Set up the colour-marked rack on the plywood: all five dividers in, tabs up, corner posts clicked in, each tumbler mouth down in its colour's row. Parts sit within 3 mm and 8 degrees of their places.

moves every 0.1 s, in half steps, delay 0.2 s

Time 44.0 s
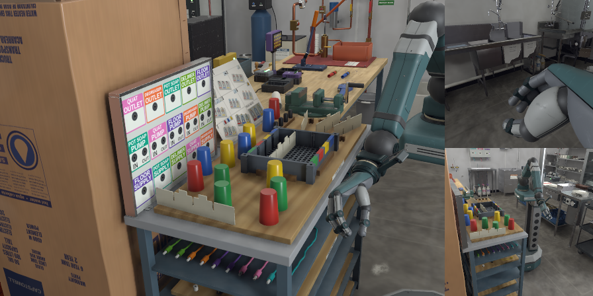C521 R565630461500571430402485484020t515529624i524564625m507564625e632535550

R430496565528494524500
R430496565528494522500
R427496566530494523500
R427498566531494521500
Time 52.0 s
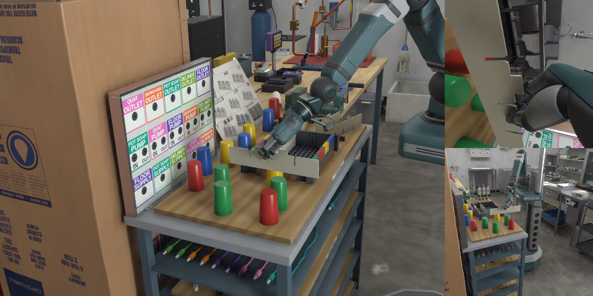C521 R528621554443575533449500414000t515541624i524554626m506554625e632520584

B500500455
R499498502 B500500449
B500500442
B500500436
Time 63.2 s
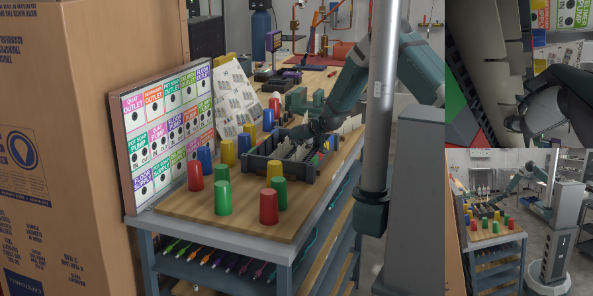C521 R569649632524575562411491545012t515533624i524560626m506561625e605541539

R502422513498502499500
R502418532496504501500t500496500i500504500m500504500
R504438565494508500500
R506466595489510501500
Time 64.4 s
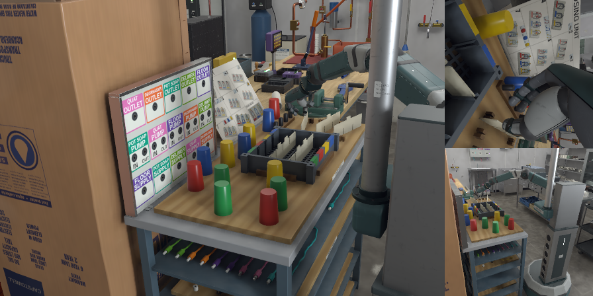C521 R572630674532584544419500559020t515529624i524564626m506565625e607569555

hold
R498498499500500500500
hold
R500500500
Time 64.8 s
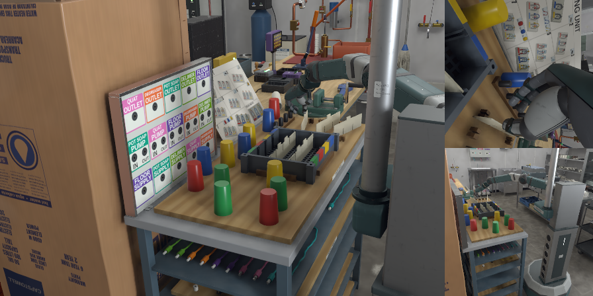C521 R572630676532584544419500559020t515529624i524564626m506565625e607572556

B501500499
B509500489
B523499471
R507502504 B537498454
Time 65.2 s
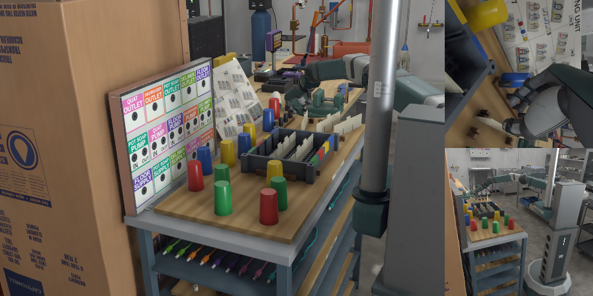C521 R573630677532584543420500559020t515529624i524564626m506565625e609572557

R510504508 B543498447
B540498452
B530499464
B514500483
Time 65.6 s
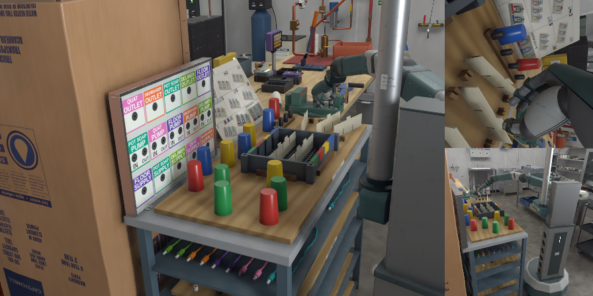C521 R613631695538584538428500570020t515529624i524564626m506565625e633573571

R493498496
hold
hold
hold
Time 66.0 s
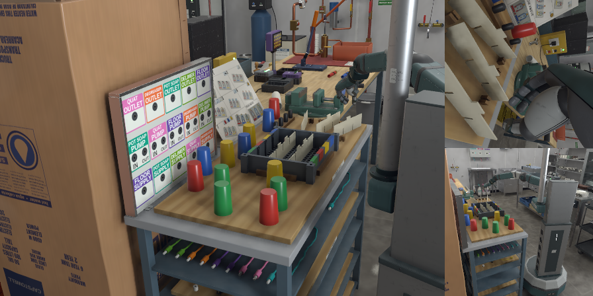C521 R626630700540584537432500573020t515529624i524564626m506565625e638573574

hold
hold
hold
hold
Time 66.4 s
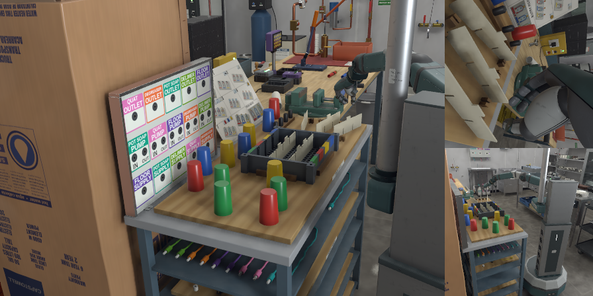C521 R625630699540584537432500573020t515529624i524564626m506565625e638573574

hold
R475500485501496498500
R449500470503490499500
R426498456503486497500
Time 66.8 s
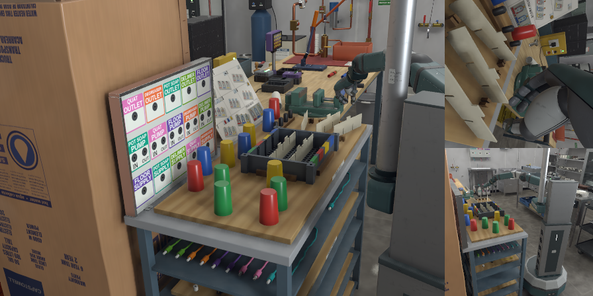C521 R625630699540584537432500573020t515529624i524564626m506565625e637571573

R412498447503484497500
R408500446503482497500
R407500445503482497500
R407500445503482497500
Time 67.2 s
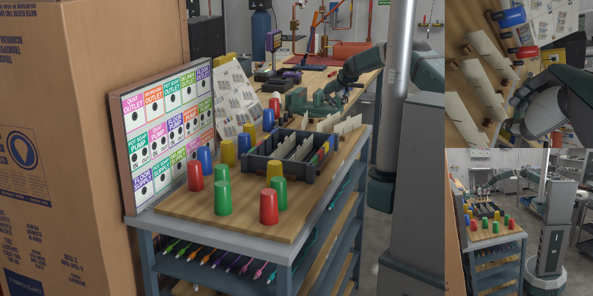C521 R611630691537582542425500566020t515529624i524564626m506565625e632560569

R408500448503482497500
R422500457503484497500
R442500466503488499500
R468500481
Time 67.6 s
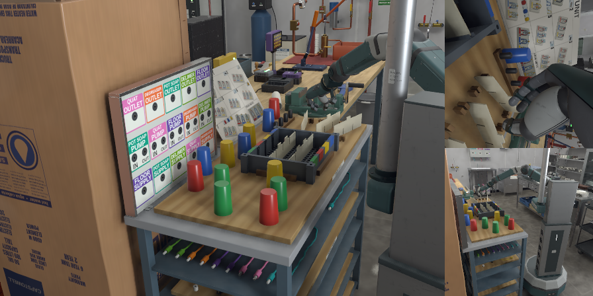C521 R589630679532580550416500554020t515529624i524564626m506565625e624551562

hold
hold
hold
B503500501
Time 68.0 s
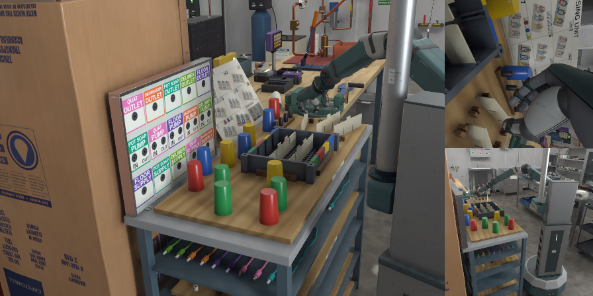C521 R583630676531579552414500550020t515529624i524564626m506565625e622550561

B511500505
B523500511
B535501516
B546501520
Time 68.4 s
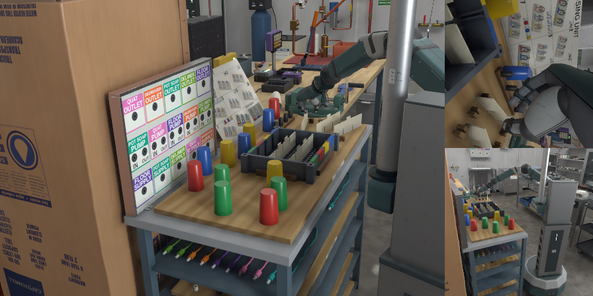C521 R583630677530579553413500550020t515529624i524564626m506565625e624550564

R500500500 B554501523
B560501526
B563502529
B564502530
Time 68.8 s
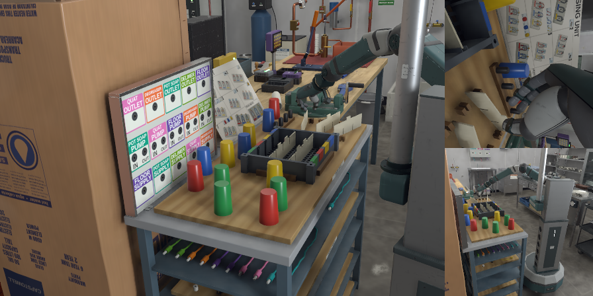C521 R584630688527580554410500544020t515529624i524564626m506565625e634550579

R498500499 B563502529
B560501526
B554501524
B545501521
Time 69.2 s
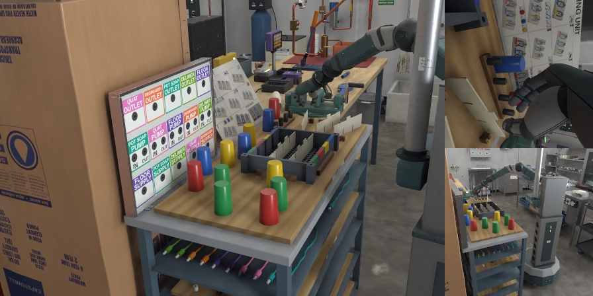C521 R584630703521580557406500535020t515529624i524564626m506565625e643550599

B535501517
R501498498 B524500511
B511500505
hold
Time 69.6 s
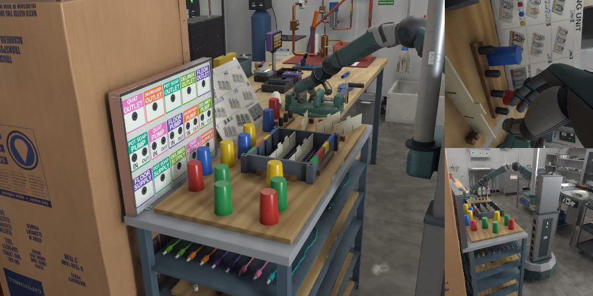C521 R584630713518580558405500530020t515529624i524564626m506565625e648550611

R497498495
hold
hold
hold
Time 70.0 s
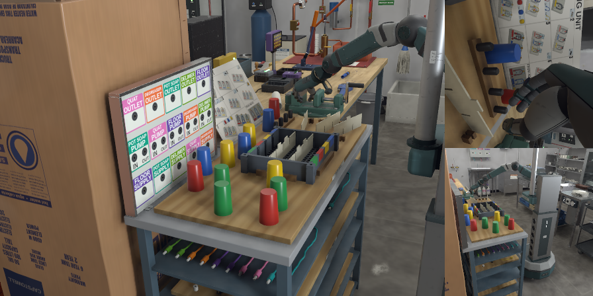C521 R584630714518579558404500530020t515529624i524564626m506565625e648550611

hold
R498520499
R498542499
R498550499
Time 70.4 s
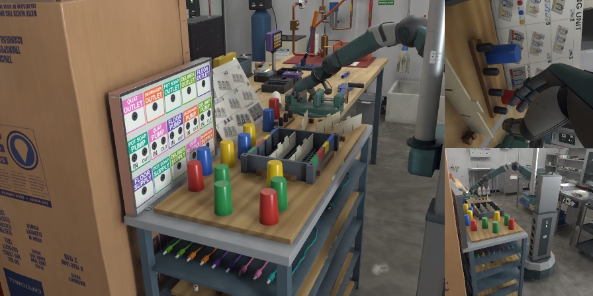C521 R584630714518579558404500530020t515529624i524564626m506565625e648551611

R496542499
R499526497
hold
hold
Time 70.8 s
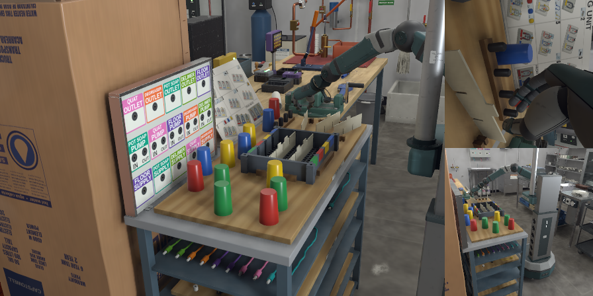C521 R583640714518580558404500529020t515529624i524564626m506565625e647555613

hold
hold
R500516500
R500532500502500501500
R500538500
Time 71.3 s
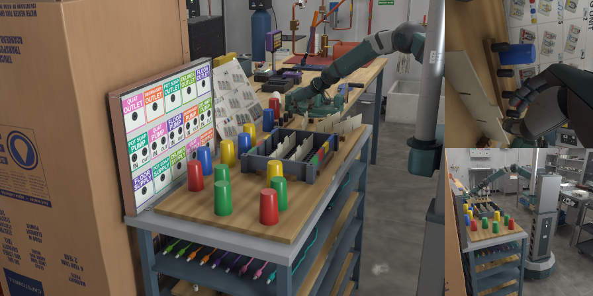C521 R583641714518580558404500529020t515529624i524564626m506565625e646556613

R500532500
R501520498
hold
R500500500
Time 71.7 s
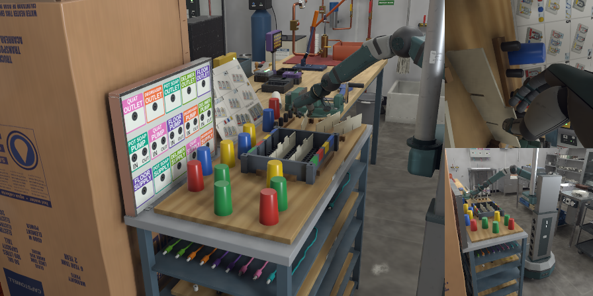C521 R583648714517579558404500529020t515529624i524564626m506565625e646559614

Rt500506500i500494500m500495500
hold
Rt500505500i500494500m500495500
Rt500505500i500494500m500495500
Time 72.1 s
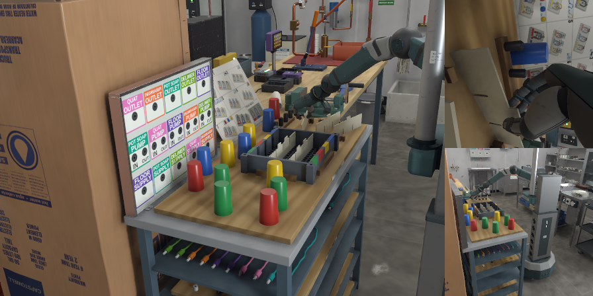C521 R583649714517579558404499529012t515533625i524560626m506561625e645560615

Rt500505500i500494500m500495500
Rt500505500i500493499m500495500
R500498500t500505500m500495500
R501486498t500501499i500498499m500499499
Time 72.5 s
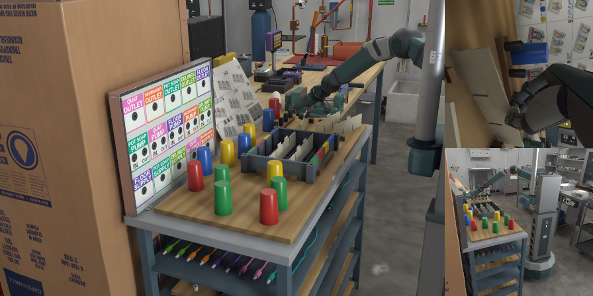C521 R583649714517579558404499529001t515538625i524554626m506555625e645560615

R501468498t501507498i499497499m500499499
R500446500t501512495i498495498m500496497
R500430500t501514495i498493498m499494497
R499410497i498493497
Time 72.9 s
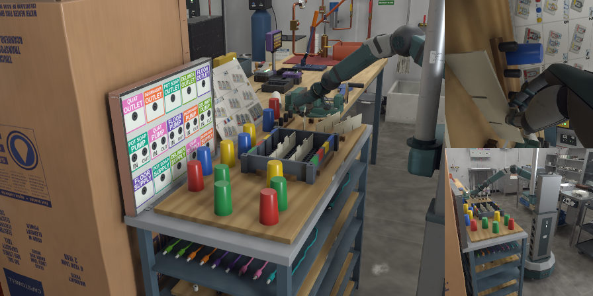C521 R583642714517579558404499529000t515540624i524553626m507555625e646556613

R494402487501498498500i498492497
R474420459501492498500
R453448432501488498500
R440476414500484500500
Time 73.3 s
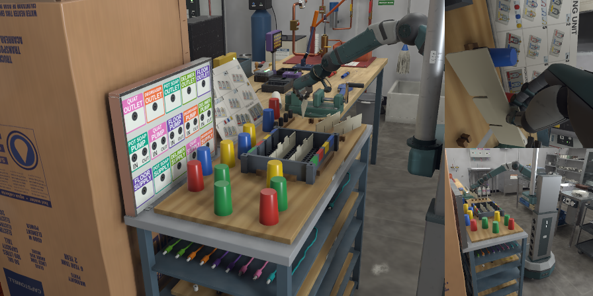C521 R581624710516579559404500526000t515540624i524552626m506554625e648546608

R436490409500484500500
R436498409500482500500
R436500407500482500500
R435502406500482500500
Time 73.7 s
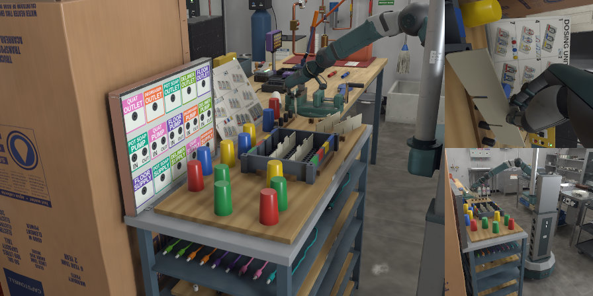C521 R569620694510579561401500516000t515540624i524552626m506554625e646540601

R435500406500482500500
R435500406502482501500
R435500406502482501500
R435500406500482500500
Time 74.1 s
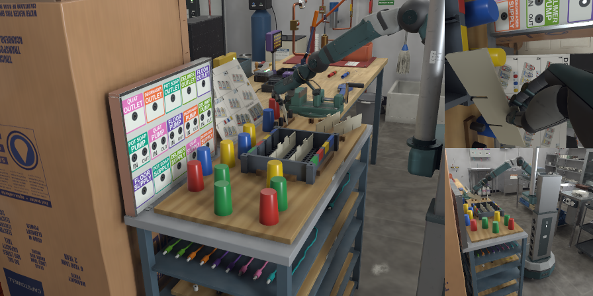C521 R553621672501578563400500501000t515540624i524552626m506554625e641536591

R436500409500482500500
R446500423500484500500
R459500440500488500500
R478500465
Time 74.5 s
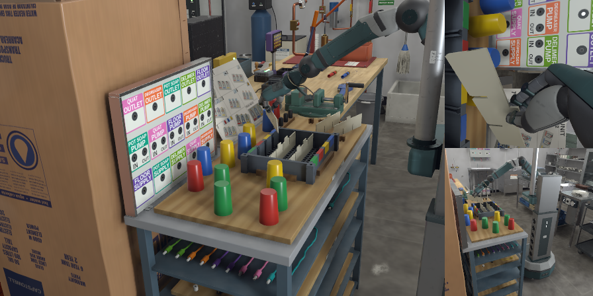C521 R541621655493578563401500489000t515540624i524552626m506554625e637535586

R492500487500498500500
hold
hold
B501500499
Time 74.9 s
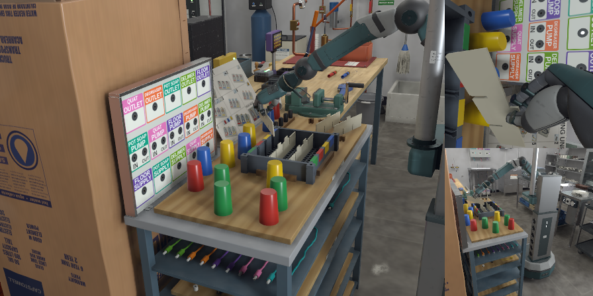C521 R536621649491578563401500485000t515540624i524552626m506554625e635536583

R500498500 B508500494
B520500485
B535499475
R506500506 B547499466
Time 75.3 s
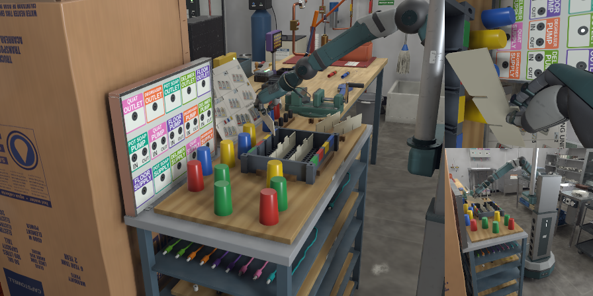C521 R540621655492577563401501487000t515540624i524552626m506554625e638536587

B555498461
B559498458
R500498500 B559498458
B556498461
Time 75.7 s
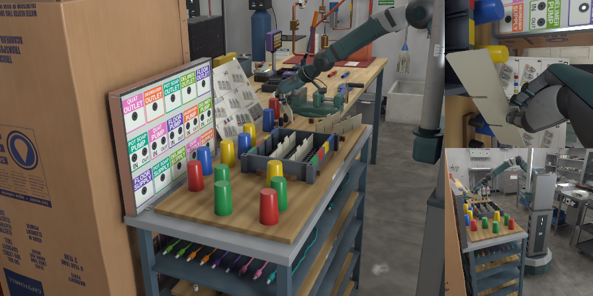C521 R568621689500577563400500499000t515540624i524552626m506554625e657536610

B548498465
B538499473
R499498496 B524499484
R494500492 B511500494
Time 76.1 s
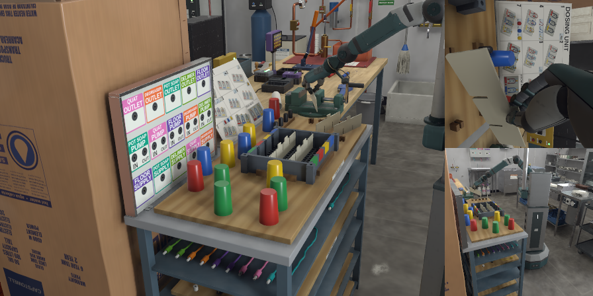C521 R595621717506578563400500509000t515540624i524552626m506554625e674536627

B505500504
B507500513
R503498503 B514500521
R505498504 B520500529
